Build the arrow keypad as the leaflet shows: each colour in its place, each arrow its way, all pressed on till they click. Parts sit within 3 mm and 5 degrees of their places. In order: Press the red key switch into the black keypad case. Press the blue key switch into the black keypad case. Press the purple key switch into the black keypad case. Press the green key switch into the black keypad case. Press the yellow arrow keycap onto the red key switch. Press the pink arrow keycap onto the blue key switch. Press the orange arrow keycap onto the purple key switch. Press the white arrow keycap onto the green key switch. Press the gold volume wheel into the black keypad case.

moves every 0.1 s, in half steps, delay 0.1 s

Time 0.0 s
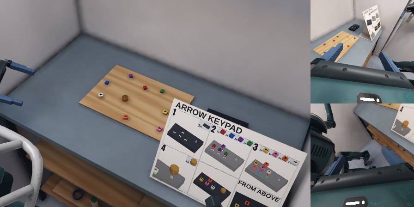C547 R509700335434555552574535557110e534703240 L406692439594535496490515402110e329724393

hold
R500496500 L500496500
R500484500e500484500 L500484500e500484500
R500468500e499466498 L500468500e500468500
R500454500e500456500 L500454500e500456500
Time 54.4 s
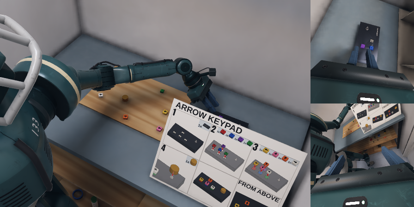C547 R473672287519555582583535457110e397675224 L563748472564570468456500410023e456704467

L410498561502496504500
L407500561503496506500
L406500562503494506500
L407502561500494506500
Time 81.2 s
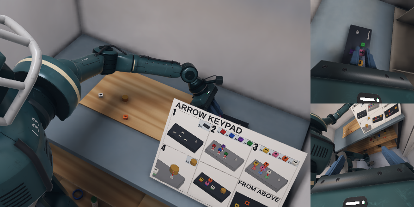C547 R473672287519555582583535457110e397675224 L567748459560573469454500411017e460692474

L503520494
L503518497
L501516499
L500512500
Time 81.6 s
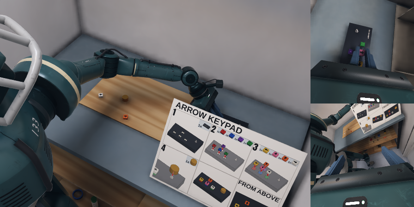C547 R473672287519555582583535457110e397675224 L568752459560573469454500411017e461694472

L497512500
L499512499
L500508500
hold
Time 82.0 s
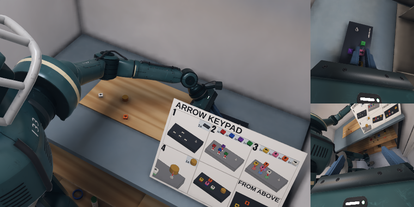C547 R473672287519555582583535457110e397675224 L568753458561573469454500411017e462695471

hold
L499518501
L499530499
L497538500
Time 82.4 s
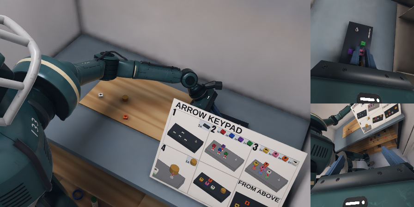C547 R473672286519554582583535457110e397675224 L568753459561572468454500411017e462696471

L497544500
L497544500
L497542500
L497534500
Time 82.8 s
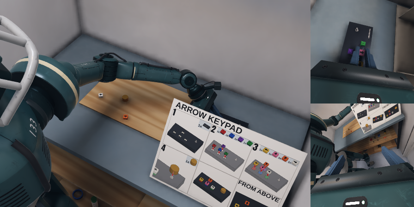C547 R472672286519554582583535457110e397675224 L568753459563571468454501411017e462697470

L497524500
L499514499
L499506499
L499504499
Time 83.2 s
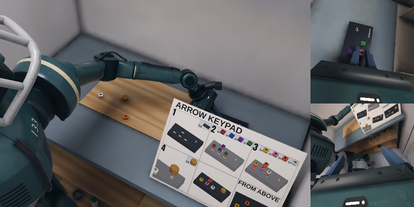C547 R473672286519555582583535457110e397675224 L568754458561572468454500411017e462696471

hold
hold
L499504499500500503510
L499504499499500501507
hold
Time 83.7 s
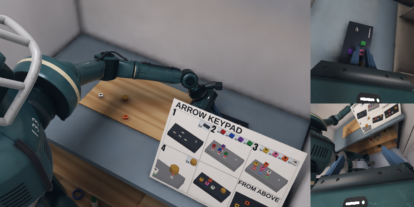C547 R473672287519555582583535457110e397675224 L568754458561573469454500411017e462696471

L501498501500500500500
L497488503
L496474504
L478462509500504500500
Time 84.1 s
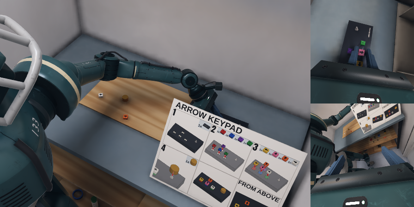C547 R473672287519555582583535457110e397675224 L568753458561573468454500411024e461696471

L451458517500512500500
L427468519500524500500
L411484518500532500500
L404498517499538501500
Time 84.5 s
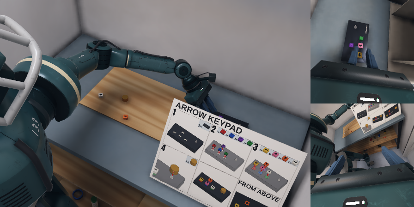C547 R473672287519555582583535457110e397675224 L558746462558573464447500415024e454688478

L402504520499540501500
L403504521499538501500
L402504520499538501500
L400504519499540501500
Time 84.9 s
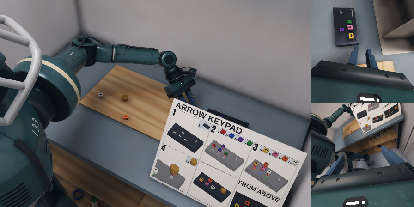C547 R473672287519555582583535457110e397675224 L538745466546573450426500432024e441689480

L402504520500540500500e458496501
L400504521500538500500e463494504
L400504521499538501500e463494501
L400504521499538501500e466494501
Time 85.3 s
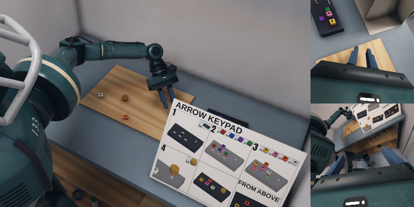C547 R473672287519555582583535457110e397675224 L518746471531574440411501455024e432688481

L400504521499538501500e467494500
L400504521499538501500e469508492
L400504521499540501500e470508491
L407504520499536501500
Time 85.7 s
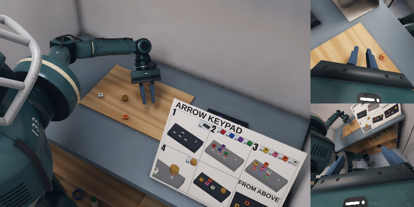C547 R473672287519555582583535457110e397675224 L497746475513574434402501481024e424688480

L416504517500532503500
L437504512499524501500
L461502510500516500500
L479502505500508500500
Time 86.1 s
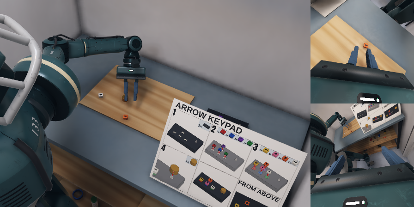C547 R473672287519555582583535457110e397675224 L480747479498574433400500504024e419687479

hold
L497500500
hold
L500500500500502500500
hold
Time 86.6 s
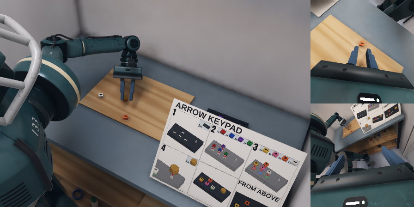C547 R473672287519555582583535457110e397675224 L477747479495574433400500507024e418687479

hold
hold
L498510490500500500507
L498522476
L496536463500502500500
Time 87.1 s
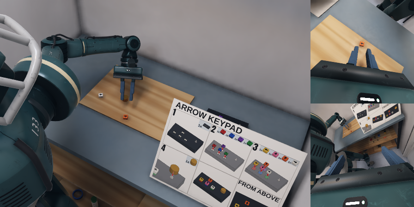C547 R473672287519555582583535457110e397675224 L477748479495574433400500508026e418687479

L496542458500504500500
L496542461
L498536470
L498526482
